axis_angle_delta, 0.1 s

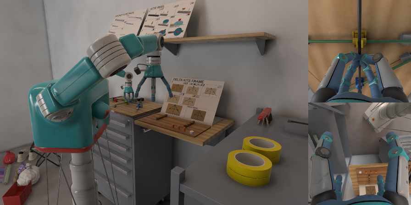R 394 -141 270, 0 0 -100, 0 100 0, 126, tips 0 -73 123, 72 0 123, 0 72 123, -72 0 123. L 168 660 55, 0 0 -100, -8 100 0, 0, tips 0 7 121, 7 0 121, 0 -7 121, -7 0 121. Base. Camera 410 -944 431, -2 97 -24, 100 2 0

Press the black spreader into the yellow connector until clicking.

right position: 0.0 0.0 0.0
left position: 0.0 0.0 0.0; gripper: 0.3; thumb: 0.0 0.2 0.0; index: 0.2 0.0 0.0; middle: 0.0 -0.2 0.0; ring: -0.2 0.0 0.0
base: 0.0 0.0 0.0
